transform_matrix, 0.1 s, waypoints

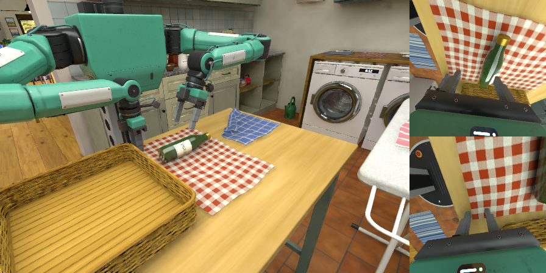R 335 -126 13, 0 -1 -100, 100 -1 0, 34. L 437 16 96, -1 -42 -91, 100 -1 0, 80. Base. Camera 985 -371 380, -67 59 -46, 67 74 -3
right matrix: 0.008 1.000 0.004 0.335 1.000 -0.008 -0.006 -0.126 -0.006 0.004 -1.000 0.013; gripper: 0.034
left matrix: 0.006 1.000 -0.005 0.437 0.906 -0.008 -0.424 0.016 -0.424 -0.002 -0.906 0.096; gripper: 0.080
base: 0.000 0.000 0.000

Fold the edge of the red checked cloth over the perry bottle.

right matrix: 0.008 1.000 -0.002 0.335 1.000 -0.008 -0.005 -0.126 -0.005 -0.002 -1.000 0.010
left matrix: 0.012 1.000 -0.004 0.386 0.980 -0.012 -0.198 0.061 -0.198 -0.001 -0.980 0.087
base: 0.000 -0.001 0.001
